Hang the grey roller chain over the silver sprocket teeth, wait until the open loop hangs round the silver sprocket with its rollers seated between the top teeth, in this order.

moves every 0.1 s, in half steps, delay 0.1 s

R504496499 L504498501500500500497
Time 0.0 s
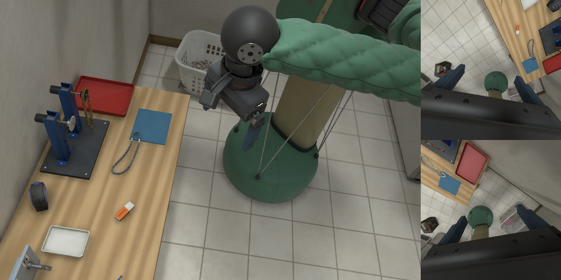C553 R456652526500600500437500578110e476617650 L531644365500600500437500578110e657609371

L499506504
L489518510500498500486
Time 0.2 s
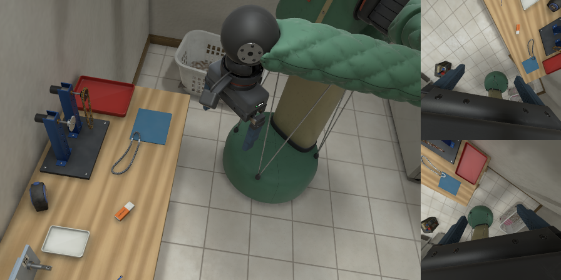C553 R456652526500600500437500578110e476617650 L531644365500600500437500578110e657609371

R502498502 L475540522500494500500
L461560533500492500489
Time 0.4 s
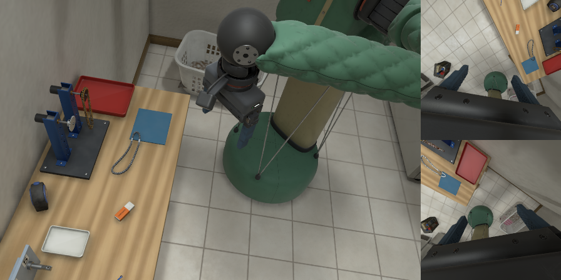C553 R456652526500600500437500578110e476617650 L529647366500600500436500577096e656610371

L450578543500492500500
L445586548500490502488e432524503
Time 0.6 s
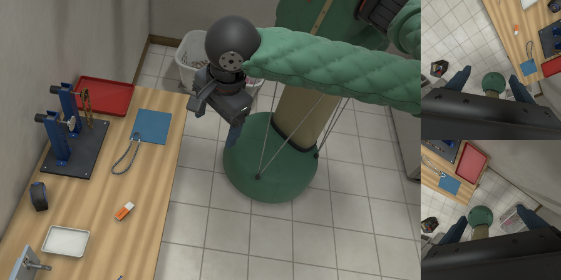C553 R456652526500600500437500578110e476617650 L524654370500600500434500575085e652612371

L445586546500490502500
L445584548500490502489
